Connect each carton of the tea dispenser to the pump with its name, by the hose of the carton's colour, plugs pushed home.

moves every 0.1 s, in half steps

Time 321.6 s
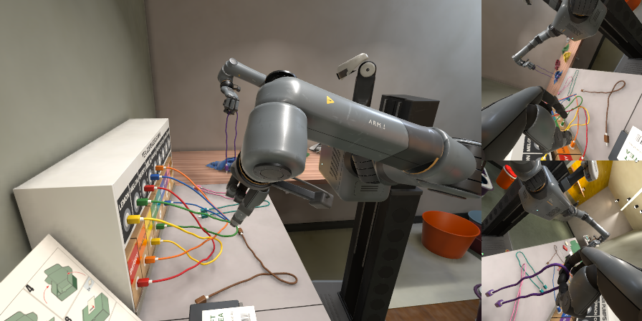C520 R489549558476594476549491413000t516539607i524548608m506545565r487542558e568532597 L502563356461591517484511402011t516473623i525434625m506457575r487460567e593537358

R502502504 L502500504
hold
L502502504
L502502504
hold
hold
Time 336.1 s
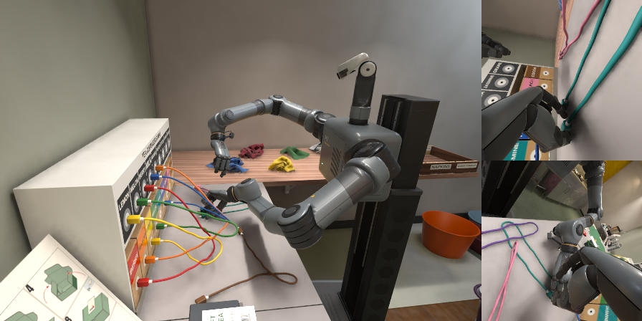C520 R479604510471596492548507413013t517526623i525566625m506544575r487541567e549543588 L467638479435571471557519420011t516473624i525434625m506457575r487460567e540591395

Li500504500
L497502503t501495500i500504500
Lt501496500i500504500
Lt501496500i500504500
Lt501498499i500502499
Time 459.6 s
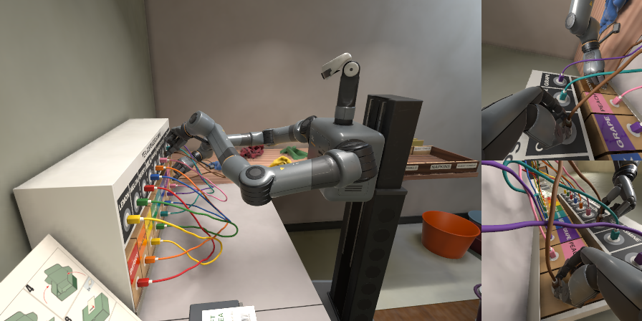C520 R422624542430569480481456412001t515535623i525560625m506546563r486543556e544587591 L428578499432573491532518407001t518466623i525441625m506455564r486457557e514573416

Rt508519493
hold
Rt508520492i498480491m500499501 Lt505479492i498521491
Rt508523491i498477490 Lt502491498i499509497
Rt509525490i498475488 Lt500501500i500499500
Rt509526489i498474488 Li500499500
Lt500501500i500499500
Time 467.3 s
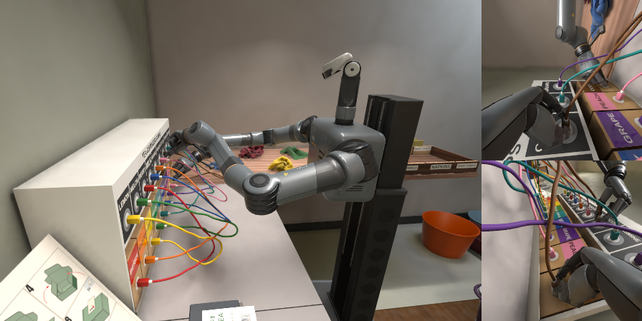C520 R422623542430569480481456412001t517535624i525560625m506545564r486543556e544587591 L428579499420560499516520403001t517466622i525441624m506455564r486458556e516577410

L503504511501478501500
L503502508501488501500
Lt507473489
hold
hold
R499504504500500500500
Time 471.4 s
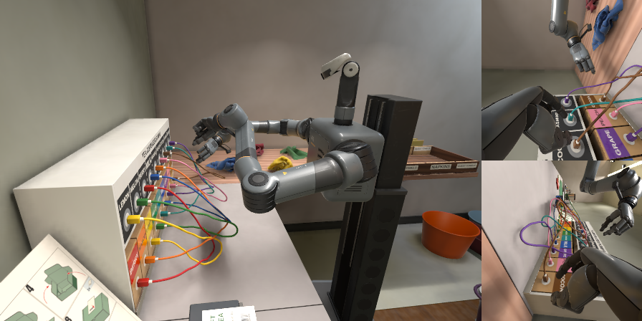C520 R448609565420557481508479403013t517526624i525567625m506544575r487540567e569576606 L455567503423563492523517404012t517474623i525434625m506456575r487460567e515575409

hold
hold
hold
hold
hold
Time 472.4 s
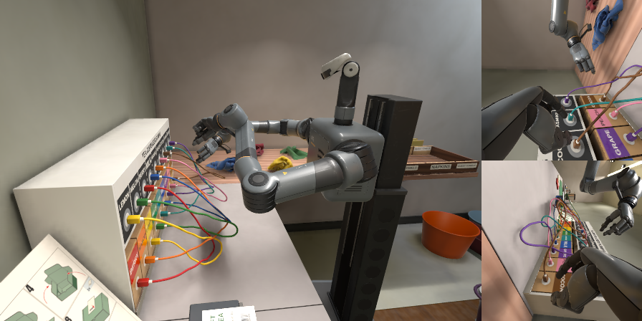C520 R448609565420557481508479403013t517526624i525567625m506544575r487540567e569576606 L455567503423563492523516404012t517474623i525434625m506456575r487460567e515575409

done
